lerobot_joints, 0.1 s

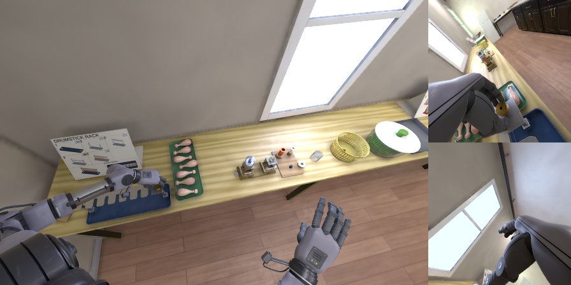R joints -25 3 138 164 14 -164, 447 -165 519, 89 -5 -45, 45 1 89, 96, tips 15 -12 123, 26 105 124, 5 106 125, -16 106 122, -40 102 103. L joints -35 52 104 77 -36 -51, 275 434 197, -2 0 -100, -74 67 1, 31, tips 15 -24 124, 23 -70 125, 5 -70 126, -12 -42 61, -27 -39 56. Torso joints 783. Base. Camera 218 39 1043, 45 30 -84, 55 -83 0
{"right_j1.pos": -24.6, "right_j2.pos": 3.2, "right_j3.pos": 137.8, "right_j4.pos": 163.8, "right_j5.pos": 13.9, "right_j6.pos": -163.6, "right_grip.pos": 100, "right_thumb_x.pos": 15.0, "right_thumb_y.pos": -12.1, "right_thumb_z.pos": 123.1, "right_index_x.pos": 25.9, "right_index_y.pos": 105.4, "right_index_z.pos": 124.4, "right_middle_x.pos": 5.0, "right_middle_y.pos": 106.4, "right_middle_z.pos": 125.3, "right_ring_x.pos": -16.1, "right_ring_y.pos": 106.2, "right_ring_z.pos": 121.7, "right_little_x.pos": -39.7, "right_little_y.pos": 102.0, "right_little_z.pos": 103.2, "left_j1.pos": -34.6, "left_j2.pos": 52.2, "left_j3.pos": 103.7, "left_j4.pos": 77.4, "left_j5.pos": -36.4, "left_j6.pos": -50.9, "left_grip.pos": 32, "left_thumb_x.pos": 15.0, "left_thumb_y.pos": -23.9, "left_thumb_z.pos": 124.0, "left_index_x.pos": 22.5, "left_index_y.pos": -69.7, "left_index_z.pos": 125.1, "left_middle_x.pos": 5.0, "left_middle_y.pos": -70.1, "left_middle_z.pos": 125.8, "left_ring_x.pos": -11.5, "left_ring_y.pos": -41.6, "left_ring_z.pos": 60.9, "left_little_x.pos": -27.4, "left_little_y.pos": -38.8, "left_little_z.pos": 55.9, "t1.pos": 783.2, "forward.pos": 0.0, "left.pos": 0.0, "turn_left.pos": 0.0}

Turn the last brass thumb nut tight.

{"right_j1.pos": -24.6, "right_j2.pos": 3.0, "right_j3.pos": 137.8, "right_j4.pos": 163.7, "right_j5.pos": 13.9, "right_j6.pos": -163.7, "right_grip.pos": 100, "right_thumb_x.pos": 15.0, "right_thumb_y.pos": -12.0, "right_thumb_z.pos": 123.1, "right_index_x.pos": 25.9, "right_index_y.pos": 105.4, "right_index_z.pos": 124.4, "right_middle_x.pos": 5.0, "right_middle_y.pos": 106.3, "right_middle_z.pos": 125.3, "right_ring_x.pos": -16.1, "right_ring_y.pos": 106.2, "right_ring_z.pos": 121.8, "right_little_x.pos": -39.7, "right_little_y.pos": 102.0, "right_little_z.pos": 103.2, "left_j1.pos": -39.2, "left_j2.pos": 45.9, "left_j3.pos": 107.5, "left_j4.pos": 48.5, "left_j5.pos": -27.9, "left_j6.pos": -15.1, "left_grip.pos": 32, "left_thumb_x.pos": 14.9, "left_thumb_y.pos": -23.5, "left_thumb_z.pos": 124.0, "left_index_x.pos": 22.1, "left_index_y.pos": -70.0, "left_index_z.pos": 125.1, "left_middle_x.pos": 5.0, "left_middle_y.pos": -69.3, "left_middle_z.pos": 125.8, "left_ring_x.pos": -11.6, "left_ring_y.pos": -40.5, "left_ring_z.pos": 64.8, "left_little_x.pos": -27.4, "left_little_y.pos": -38.0, "left_little_z.pos": 58.6, "t1.pos": 783.2, "forward.pos": 0.0, "left.pos": 0.1, "turn_left.pos": 0.0}
